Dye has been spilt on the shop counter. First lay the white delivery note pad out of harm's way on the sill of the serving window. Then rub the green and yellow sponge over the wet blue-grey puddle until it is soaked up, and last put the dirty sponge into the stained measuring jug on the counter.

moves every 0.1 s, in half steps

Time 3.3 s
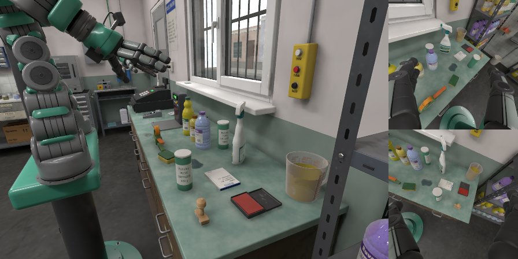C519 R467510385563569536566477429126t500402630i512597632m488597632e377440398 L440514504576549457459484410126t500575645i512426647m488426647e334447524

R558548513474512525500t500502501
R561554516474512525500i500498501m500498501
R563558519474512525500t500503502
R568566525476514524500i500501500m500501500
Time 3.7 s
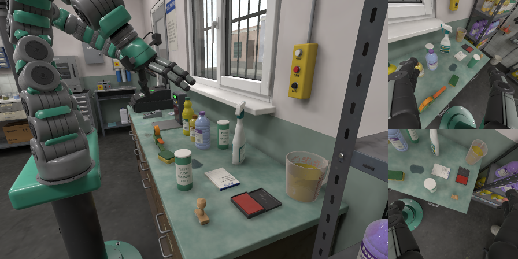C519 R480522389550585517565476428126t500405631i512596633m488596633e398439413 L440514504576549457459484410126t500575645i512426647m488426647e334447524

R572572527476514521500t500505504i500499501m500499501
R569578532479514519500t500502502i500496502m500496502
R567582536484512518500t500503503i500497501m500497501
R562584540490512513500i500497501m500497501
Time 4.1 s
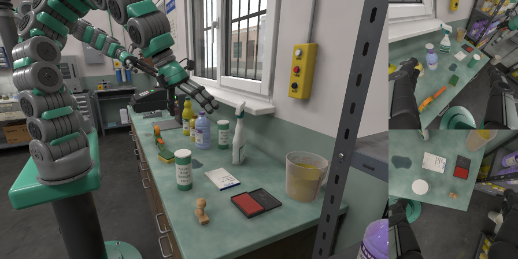C519 R495539395538592501562475426126t500408635i512593634m488593634e420448429 L440514504576549457459484410126t500575645i512426647m488426647e334447524

R557586544495512509500t500504503i500496502m500496502e577558549
R551588546499512506500i500496503m500496503e567556536
R547588550507510502500t500504503i500495504m500495504e559548520
R544590552512510499500t500503502i500495504m500495504e554538501
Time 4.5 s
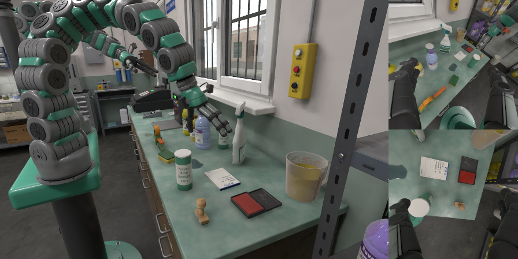C519 R506557406535594499557478421126t500412638i512588638m488588638e435460437 L440514504576549457459484410126t500575645i512426647m488426647e334447524

R540588555513508497500t500504502i500497501m500497501e550532489
R539590556516508498500t500508505i500494503m500494503e554532481
R538588554518508496500t500504503i500495503m500495503e555532477
R538590554516510495500i500498502m500498502e561534470
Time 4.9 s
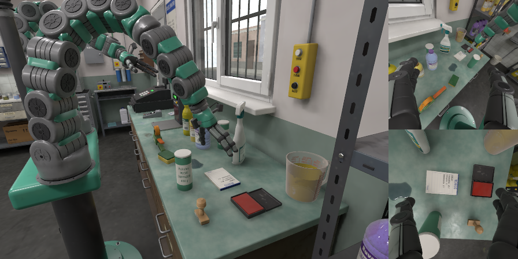C519 R514576418536593507552486416126t500418642i512583641m488583641e447467435 L440514504576549457459484410126t500575645i512426647m488426647e334447524

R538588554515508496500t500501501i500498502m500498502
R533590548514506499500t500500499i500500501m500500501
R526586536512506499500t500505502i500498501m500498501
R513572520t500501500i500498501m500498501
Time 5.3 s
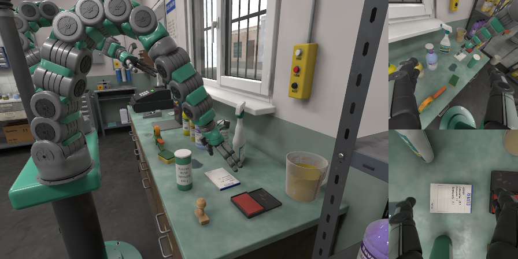C519 R521594427538592513548493413126t500420642i512582642m488582642e461476428 L440514504576549457459484410126t500575645i512426647m488426647e334447524

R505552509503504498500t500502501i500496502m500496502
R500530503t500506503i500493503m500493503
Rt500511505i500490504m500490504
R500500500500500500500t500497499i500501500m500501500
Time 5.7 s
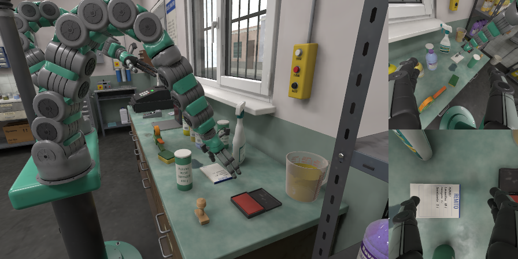C519 R521599428538591514547493412126t500427646i512574646m488574646e465480421 L440514504576549457459484410126t500575645i512426647m488426647e334447524

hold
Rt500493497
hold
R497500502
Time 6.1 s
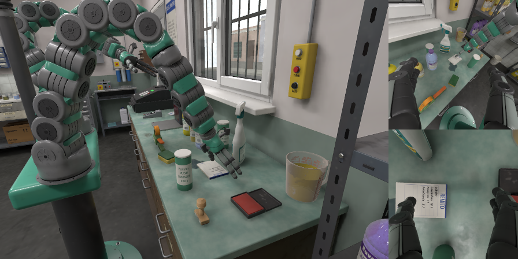C519 R521599428538591514547493412126t500420643i512579644m488579644e465480421 L440514504576549457459484410126t500575645i512426647m488426647e334447524

R491504517
R485506532502500499500
R477508549502502496500
R470510559502502496500t500501500i500499500m500499500
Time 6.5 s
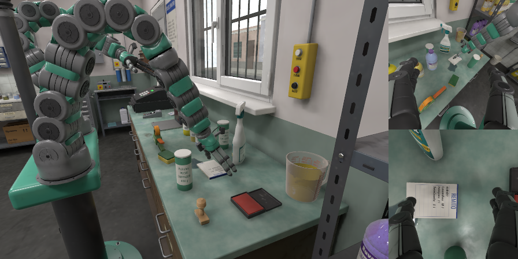C519 R517601436540590514546493412126t500420643i512579644m488579644e464480419 L440514504576549457459484410126t500575645i512426647m488426647e334447524

R470516559t500499499i500501499m500501499
R474522551502500499500
R484528531
R493528513
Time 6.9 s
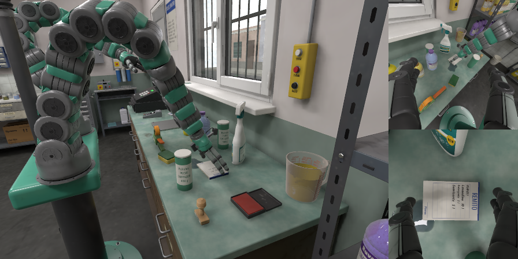C519 R513606445541590515546494412126t500419642i512580643m488580643e464486412 L440514504576549456459484410126t500575645i512426647m488426647e334447524

R500524503499502498500e508536465
R501520502e506532469
R502518499
R502518499
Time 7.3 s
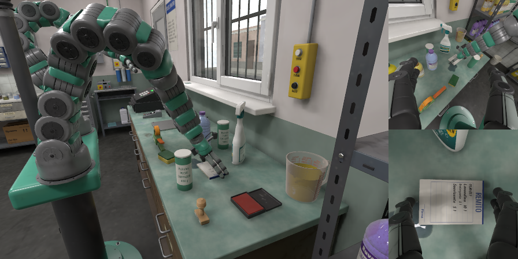C519 R513610445542590515545493411126t500418641i512580643m488580643e466493407 L440514504576549457459484410126t500575645i512426647m488426647e334447524

hold
R498510501t500502501
hold
Rt500503502
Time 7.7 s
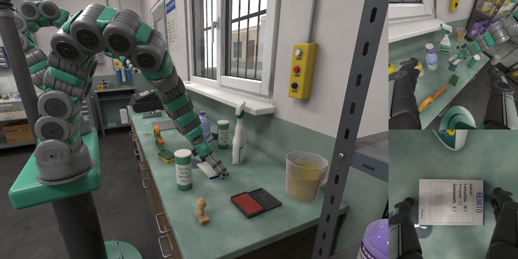C519 R513610445541590516545495411126t500417641i512580643m488580643e466494405 L440514504576549457459484410126t500575645i512426647m488426647e334447524

hold
R498506501
Rt500504502i500498501m500498501
R500504500t500509504i500493503m500493503
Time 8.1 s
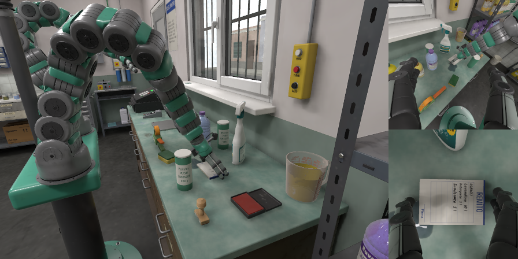C519 R513610445541590516545496411126t500418642i512579643m488579643e466494405 L440514504576549457459484410126t500575645i512426647m488426647e334447524

Rt500513504i500489503m500489503
R500506500
Ri500491501m500490501
Rt500510504i500489501m500486502
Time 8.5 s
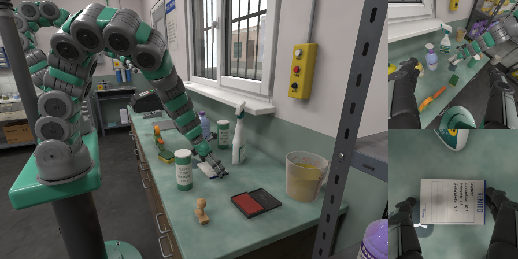C519 R513610445541590516545495411126t500420642i512567646m488570645e466494406 L440514504576549457459484410126t500575645i512426647m488426647e334447524

Rt500511504i500487501m500484502
Rt500513503i500488500m500484501
Rt500518503i500496499m500486501
Rt500519503i500496499m500491501
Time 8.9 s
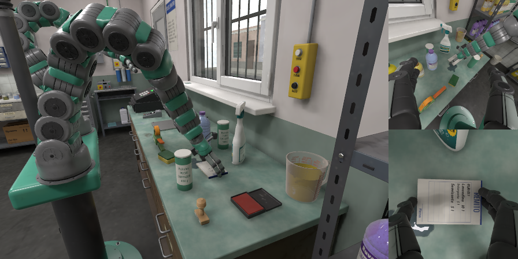C519 R513610445541590515545495411117t500424642i512555646m488562645e466493406 L440514504576549457459484410126t500575645i512426647m488426647e334447524

Rt500511505i500498501m500494502
Rt500513506i500493501m500489503
Rt500518507i500489501m500484503
Rt500519506i500489501
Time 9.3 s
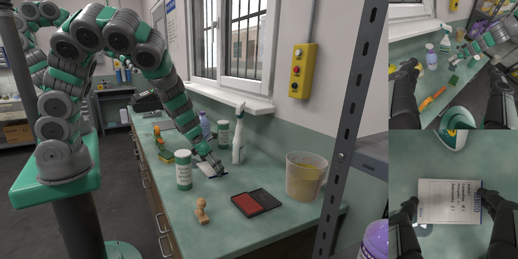C519 R513609445541590516545495411114t500425644i512551647m488562646e466493406 L440514504576549457459484410126t500575645i512426647m488426647e334447524

Rt500522505i500489500m500483502
hold
Rt500522505m500483502
hold
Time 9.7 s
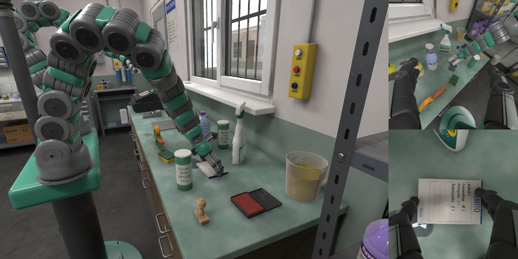C519 R512609445541590516545495411112t500426644i512548646m488562646e466493406 L440514504576549457459484410126t500575645i512426647m488426647e334447524

hold
R503504500
R503496500
R503480500
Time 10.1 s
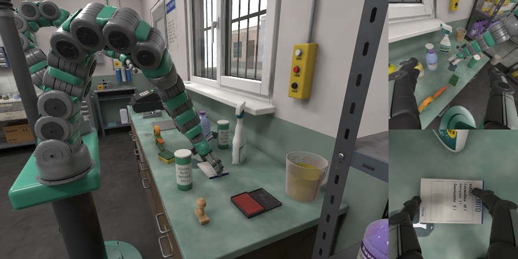C519 R513608445541590515545494411104t500432646i512542647m488563646e466492407 L440514504576549457459484410126t500575645i512426647m488426647e334447524

R500462500t500517503m500478502
R500456503t500517501i500495500m500479501e479450535
R498458504m500478501
R497462505
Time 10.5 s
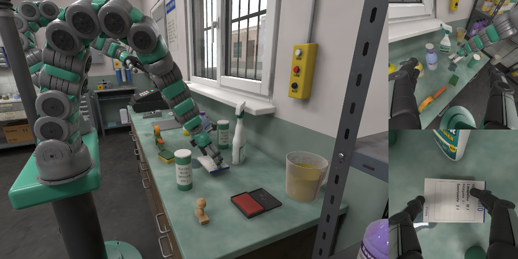C519 R512600446542590514545493411097t500436646i512538647m488562646e461483414 L440514504576549457459484410126t500575645i512426647m488426647e334447524

R495462504m500478501
R496460508502500499500t500511501i500502500m500480501
R495458509t500508501i500504500m500482501e457466590
R491458512t500506501i500506500m500484501e453472586
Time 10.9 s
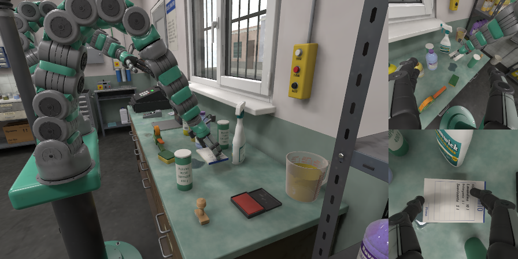C519 R511591448543589515545493411099t500435645i512540647m488562646e453473432 L440514504576549457459484410126t500575645i512426647m488426647e334447523

R489458511t500506501i500506500m500486501e455478569
R490458513t500506501m500487501e457480549
R488442517e445472546
R482420529502500499500t500510502i500499500m500486501
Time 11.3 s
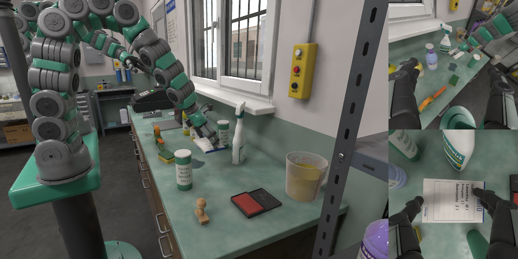C519 R509579451543589515545493411102t500434645i512545647m488561645e442468444 L440514504575549457459484410126t500575645i512426647m488426647e334447523

R480408536502502499500t500514503i500496500m500484502
R479406542t500516503i500494500m500482502
R482408548503500500500
R486410554t500514502m500480501
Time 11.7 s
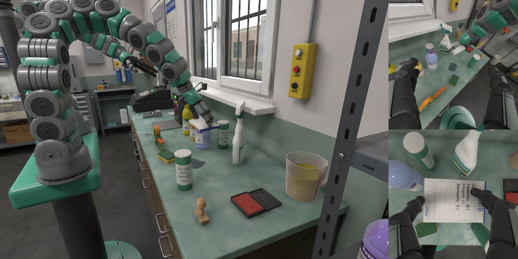C519 R504559461544589515544494410098t500436646i512539647m488562646e423464459 L440514504575549457459484410126t500575645i512426647m488426647e334447523

R487414558503500498500t500512502i500499500m500481501
R488418563t500511501i500501500m500482501
R503422572504502499500t500509501i500503500m500483501
R521432575t500508501i500504500m500485501
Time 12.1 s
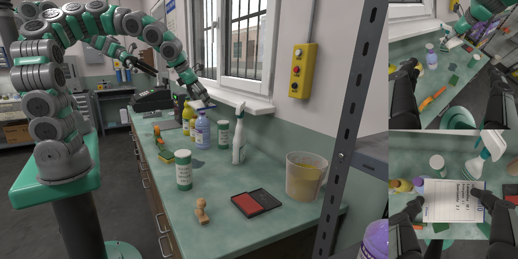C519 R503542474545588515542494410099t500435645i512541647m488562645e412463468 L440514504576549457459484410126t500575645i512426647m488426647e334447523

R543448578503500498500t500507501i500504500m500486501
R559464575503500498500t500507502i500503500e544510524
R573478573
R582486568505500496500t500510502i500500499m500486501
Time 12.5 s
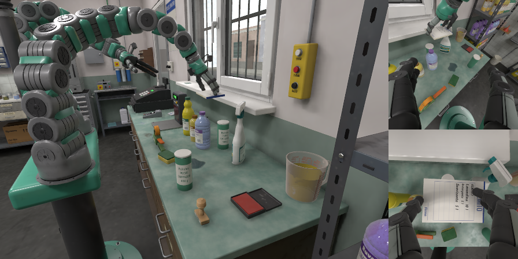C519 R516536490545588515541494409101t500434645i512544647m488561645e420465474 L440514504576549457459484410126t500575645i512426647m488426647e334447524

R584494564t500513502i500498500m500485501
R580500557t500515502i500496500m500483501
R567500544t500514502
R552502530506500498500t500512502i500499500m500483502
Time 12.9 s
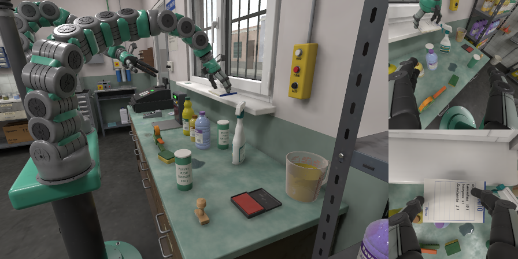C519 R530536501546587516541495409099t500435645i512540647m488562645e436469473 L440514504576549457459484410126t500575645i512426647m488426647e334447524

R532498518t500511502i500501500m500484502
Rt500509502i500502500
Ri500502500m500485502
R501498502i500502500
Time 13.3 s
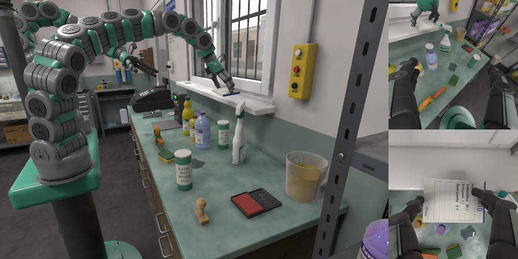C519 R533536502547587517541496409100t500435645i512542647m488562645e440469472 L440514504576549457459484410126t500575645i512426647m488426647e334447524

hold
R512502506m500485501
R527508512t500511502i500499500m500484501
R545516515t500512502i500498500m500483501
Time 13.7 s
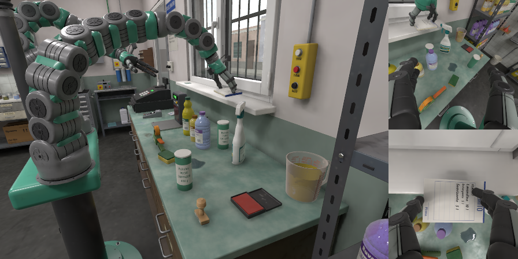C519 R537537504547587517541496409100t500435645i512542647m488561645e444471471 L440514504576549457459484410126t500575645i512426647m488426647e334447524

R559522520
R564528523502498499500
R559528523m500484501
R545530518
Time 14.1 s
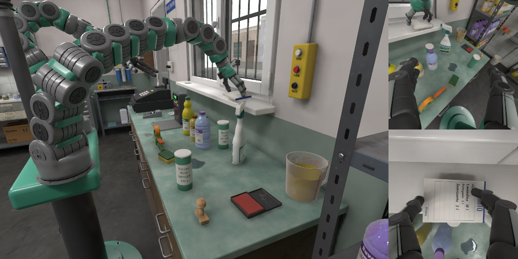C519 R549543509547587517541496409099t500435645i512541647m488562645e461478465 L440514504576549457459484410126t500575645i512426647m488426647e334447524

R530532509t500510502i500501500m500485502
R517528505
R510522503
R505516503
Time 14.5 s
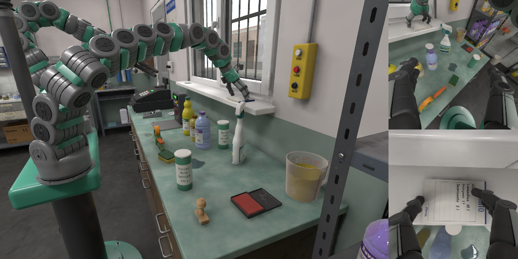C519 R553548510547586517542495409100t500436646i512542647m488563645e467483464 L440514504576549457459484410126t500575645i512426647m488426647e334447524

Rm500483502
Rt500510501m500482502
hold
R500500500500500500500
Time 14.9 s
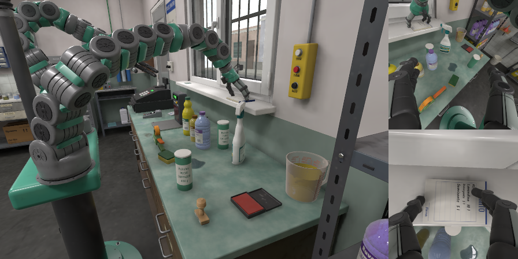C519 R553548510548586516542494409099t500436645i512542647m488564645e466483465 L440514504576549457459484410126t500575645i512426647m488426647e334447524

hold
hold
hold
hold
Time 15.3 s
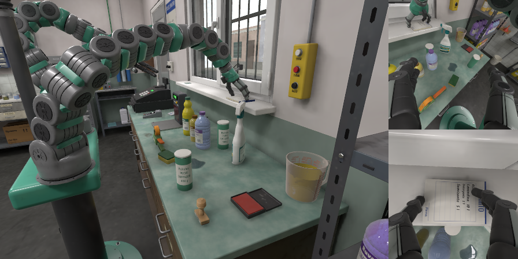C519 R553548510548586516542493409099t500436645i512542647m488563645e466483465 L440514504576549457459484410126t500575645i512426647m488426647e334447524

R500500500500500500500
hold
hold
hold
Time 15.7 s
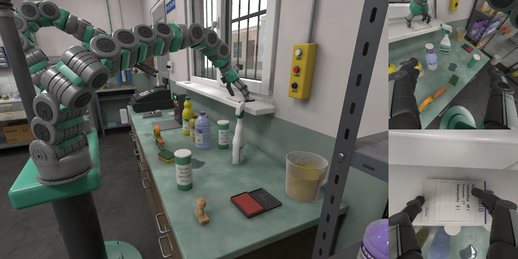C519 R553548510548586515542493409099t500436645i512542647m488563645e466483465 L440514504576549457459484410126t500575645i512426647m488426647e334447524

Rt500509502m500485502
Rt500504501m500493501
Rt500499500m500501500
Ri500501500
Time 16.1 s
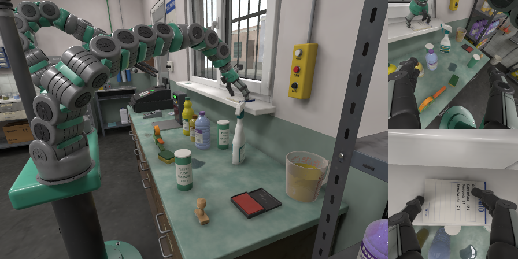C519 R553548510548586515542493409100t500435645i512542647m488563645e466483465 L440514504576549457459484410126t500575645i512426647m488426647e334447524

Rt500498500i500502500m500502500
Rt500497500i500503500m500503500
Rt500496500i500505500m500505500
Rt500494500i500515500m500508501
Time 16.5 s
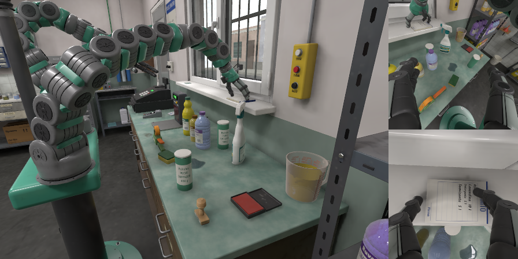C519 R553548510548586515542493409109t500431645i512546647m488568645e466483465 L440514504576549457459484410126t500575645i512426647m488426647e334447524

Rt500493500i500524500m500508501
Rt500491498i500524500m500516496
Rt500493498i500516499m500514495
Rt500497499i500510498m500507497
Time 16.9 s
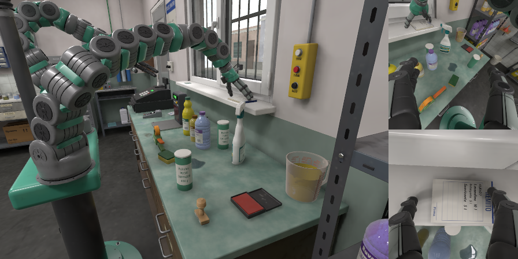C519 R553548510548586515542493409126t500421643i512572647m488585642e466483465 L440514504576549457459484410126t500575645i512426647m488426647e334447524

Rt500500501m500497501
Rm500493503
Rm500493504
Rt500501500m500495502
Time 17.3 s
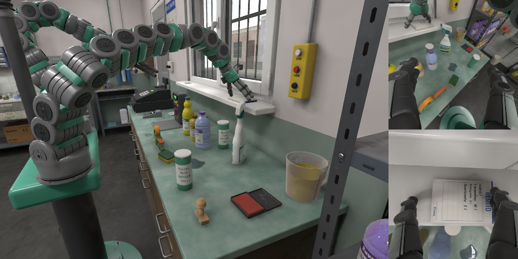C519 R553548510548586516542493409126t500422645i512576645m488578645e466483465 L440514504576549457459484410126t500575645i512426647m488426647e334447524

hold
hold
hold
R492486496504498502500
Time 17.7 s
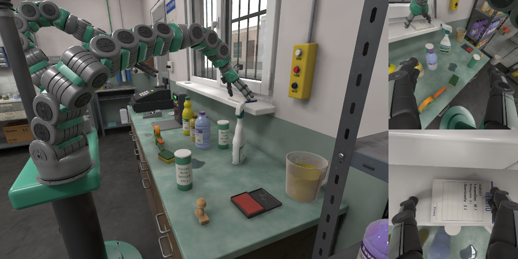C519 R553548510548586516542493409126t500423644i512576645m488576645e466483465 L440514504576549457459484410126t500575645i512426647m488426647e334447524

R481472492504496505500t500502501i500498501m500499501
R463462486497488505500t500503501m500500501e464454506
R445462482491478505500t500507503i500495502m500496502e447446514
R436478477488470507500t500503501i500497501m500496501e443454512
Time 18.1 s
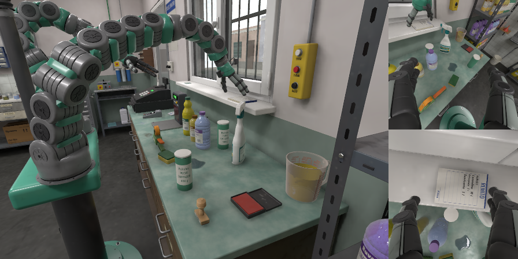C519 R544540506543588519552493415126t500427646i512573647m488574646e458475465 L440514504575549457459484410126t500575645i512426647m488426647e334447524

R437492475486466508500t500503501i500497501m500495501
R436502474485464510500t500500499i500498500m500498500
R436504477486464508500t500499500i500499500
R436506477487464510500t500504501i500496501m500496501
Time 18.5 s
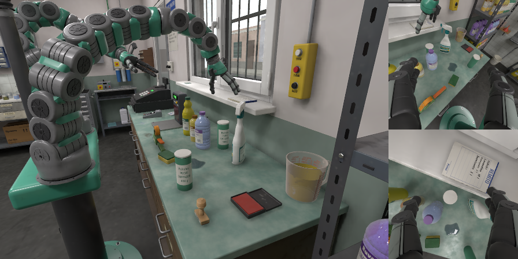C519 R530540501534592521573489432126t500428646i512571647m488571647e448468467 L440514504575549457459484410126t500575645i512426647m488426647e334447524

R436506474487464510500t500504500i500497500m500496500
R437506475489462509500t500503499i500497499
R439506474489462509500t500502498i500497499m500497499
R439504477492462509500t500502499i500497499m500497499
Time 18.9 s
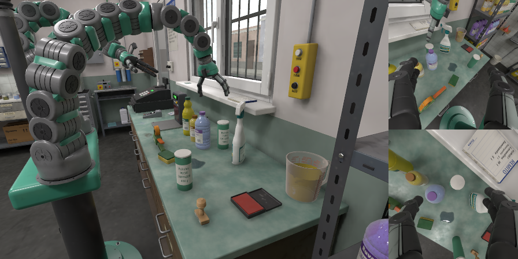C519 R517541496523595522589489455116t500433646i512566647m488565647e441463467 L440514504575549456459484410126t500575645i512426647m488426647e334447524

R437506475492462509500t500503500i500496500m500496500e475488497
R436510474493462508500t500504500i500496500m500496500e475492497
R437510475493460508500i500495500m500495500
R437514475495460509500t500503500
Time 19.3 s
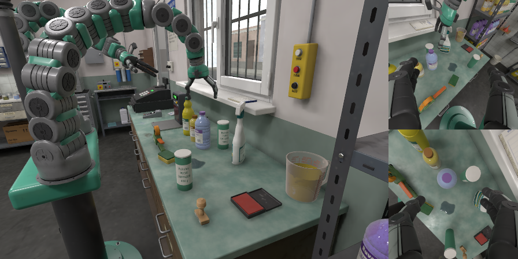C519 R503543490513597523598491482106t500437646i512560647m488560647e434461466 L440514504575549456459484410126t500575645i512426647m488426647e334447524

R437516475496462508500t500503500i500495500m500495500
R437520475499462508500t500503500
R438526473499462508500t500503500i500495500m500495500
R440532476499460508500t500503500
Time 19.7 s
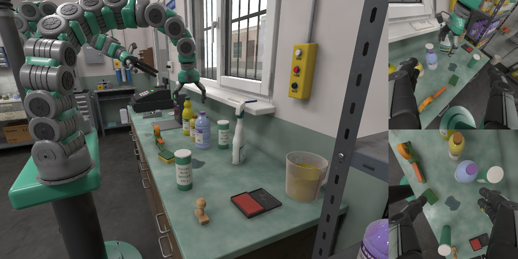C519 R490547485501597525599496510097t500441646i512555647m488555647e430458464 L440514504575549456459484410126t500575645i512426647m488426647e334447524

R439538477501460507500t500503500i500495500m500496500
R440546476502462506500t500504500i500497500m500497500
R439554474502464506500t500504500i500496500m500496500e496512495
R440568476502464506500t500504500e505520496
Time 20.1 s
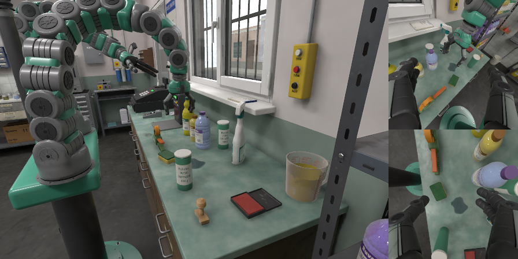C519 R477558479491596525593499538089t500445646i512551646m488551647e428459461 L440514504576549456459484410126t500575645i512426647m488426647e334447524

R443584476505464506500t500504500i500496500m500496500e516526495
R445594479505466506500t500504500e530530489
R450596478504468505500t500504500i500497500m500497500e536532487
R458592482505474503500t500503500e541534488
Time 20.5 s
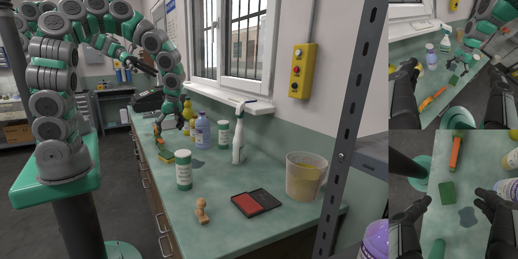C519 R465578475481595526581500559081t500450646i512548646m488548647e434465459 L440514504576549456459484410126t500575645i512426647m488426647e334447524

R466586486504480502500t500501500i500499500m500499500
R481570492501488502500t500503500i500496500m500496500
R489550496500494500500t500501500i500499500m500499500
R497526500t500503500i500497500m500497500
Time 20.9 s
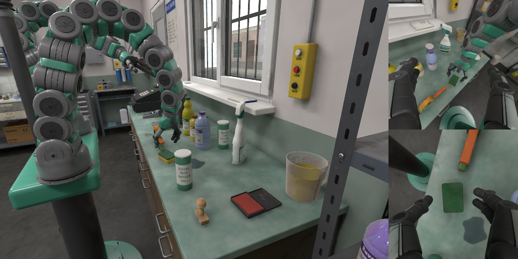C519 R461592473478594526576500565077t500452646i512546646m488546647e443472457 L440514504576549457459484410126t500575645i512426647m488426647e334447524

R500508500t500501500i500501500m500501500
hold
hold
hold
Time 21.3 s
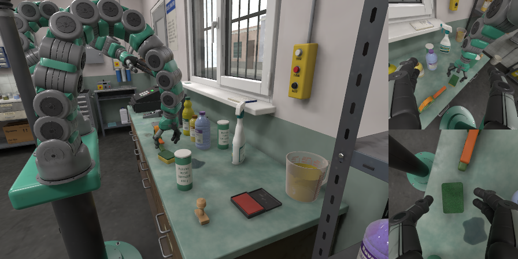C519 R461592473478594526576500565076t500453646i512546646m488546647e443473457 L440514504576549457459484410126t500575645i512426647m488426647e334447524

hold
R498520501
R497542500t500502500i500498500m500498500
R497554500t500503500i500497500m500497500
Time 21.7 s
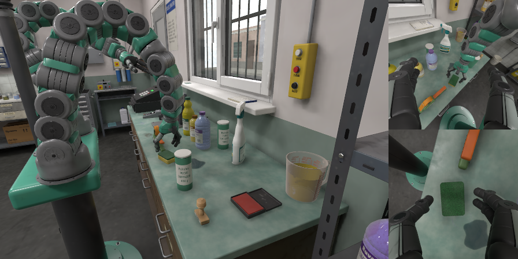C519 R461598473478594526576500565075t500453646i512546646m488545647e446475457 L440514504576549457459484410126t500575645i512426647m488426647e334447524

R496554501t500501500i500498500m500498500
R497546500
R497534500t500506500i500494500m500495500
R499520498t500501500i500499500m500499500
